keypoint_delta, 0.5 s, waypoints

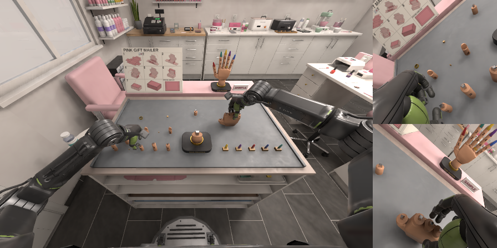R 253 444 508, 1 100 -1, 0 1 100, 40, tips 15 18 125, 24 73 126, 6 72 125, -10 40 66, -21 39 60. L -219 474 338, 0 100 0, 0 0 -100, 11, tips 17 -28 107, 18 -65 108, 6 -43 74, -10 -40 66, -21 -39 59. Base. Head -1 46. Camera 543, 0 72 70, 100 0 0

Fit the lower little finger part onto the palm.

R500510500500501531500500470t501519497i499484498m500486498r500500499l500500499 L500500500500500495500500504t500500499i500501499m500500500r500501500l500500500 B500500500 E499500
